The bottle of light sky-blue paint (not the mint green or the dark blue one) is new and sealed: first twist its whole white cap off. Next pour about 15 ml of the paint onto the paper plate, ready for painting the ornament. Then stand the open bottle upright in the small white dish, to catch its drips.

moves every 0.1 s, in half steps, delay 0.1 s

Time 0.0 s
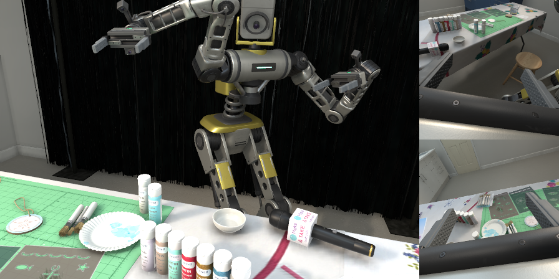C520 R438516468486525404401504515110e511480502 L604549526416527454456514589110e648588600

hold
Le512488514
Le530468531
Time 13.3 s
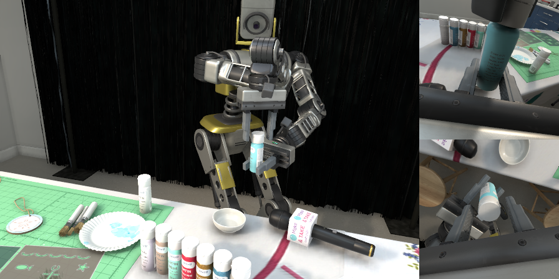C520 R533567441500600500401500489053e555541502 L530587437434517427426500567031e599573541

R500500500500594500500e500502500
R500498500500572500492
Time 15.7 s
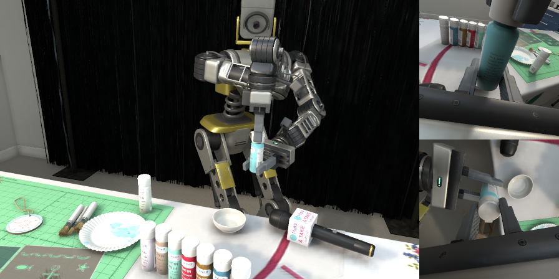C520 R533567441501600500491501400032e555542502 L530587437434517427426500567031e599573541

R499498498498396501500
R500496500498400501500e503492501
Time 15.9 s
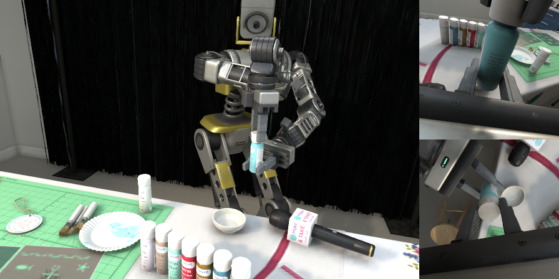C520 R533567441501600500529500404032e555542502 L530587437434518427426500567031e599573541

R500494500500424500500
R500490500500450500500
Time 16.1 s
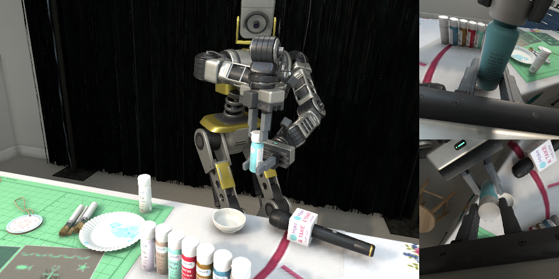C520 R533567441500600500563500422032e555542502 L530587437434518427426500567031e599573541

R500492500500474500500
R500498500
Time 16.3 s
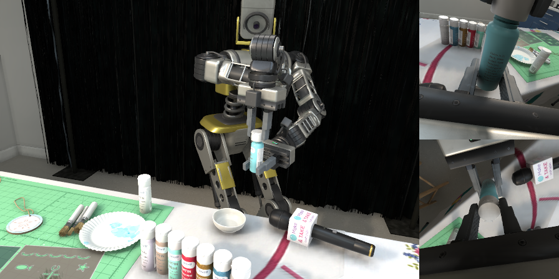C520 R533566441500600500577500436032e555541502 L530587437434518427426500567031e599573541

hold
R500500500500500500500
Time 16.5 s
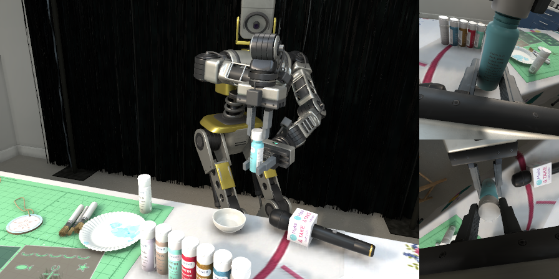C520 R533565440500600500580500439032e555541502 L530587437434517427426500567031e599574541

R500498500500500500505 L500500500500500500505
R499490498e503482501
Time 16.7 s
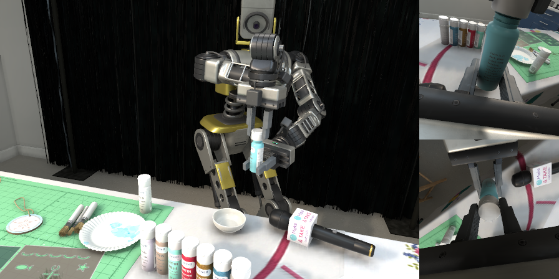C520 R533565440500600500580500439032e555541502 L530587437434517427426500567031e599574541

R495478496
R479472486500504500500
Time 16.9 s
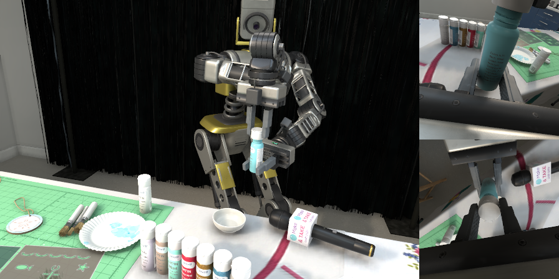C520 R533564440500600500580500439032e555539502 L530587437434518427426500567031e599574541

R458474472500510500500e472470469
R439496458500516500500e461466462
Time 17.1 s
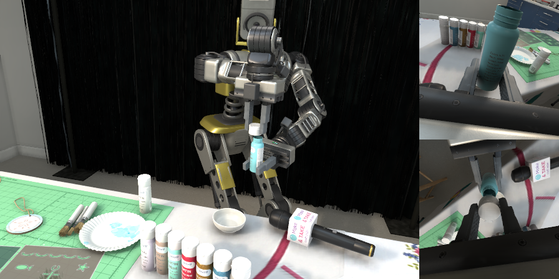C520 R530561438500600500578500438032e554537500 L530587437434517427426500567031e599574541

R432516453500516500500e460462463
R455516467500510500500e472476477 Le505492497
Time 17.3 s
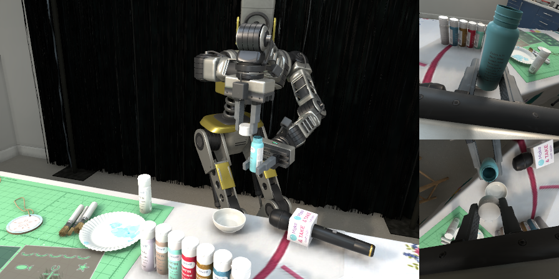C520 R522561433500600500574500433032e550533496 L530587437434517427426500567031e599574541

R484504488 Le515484490
Le518480488
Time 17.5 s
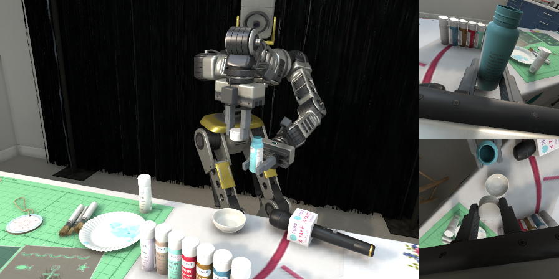C520 R518562430501600500572500431032e546529493 L530587437434518427426500567031e599573541

Le515478490
Le511480492
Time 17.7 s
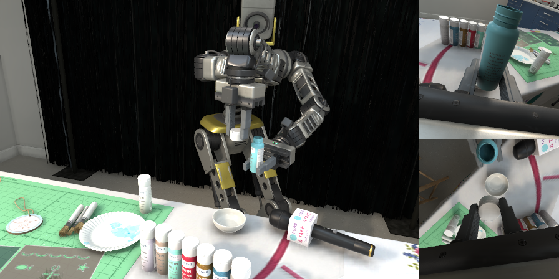C520 R518562430500600500572500431032e546530493 L530587437434517427426500567031e601570539

hold
Le506484494
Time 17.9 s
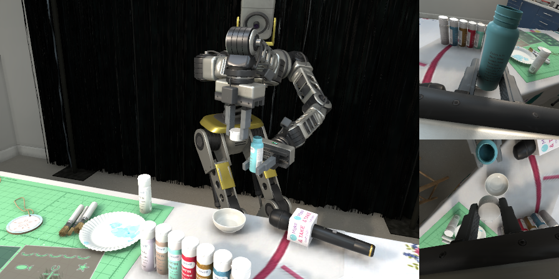C520 R519562430500600500572500431032e546530493 L530587437434517427426500567031e602568538

hold
Le506486494
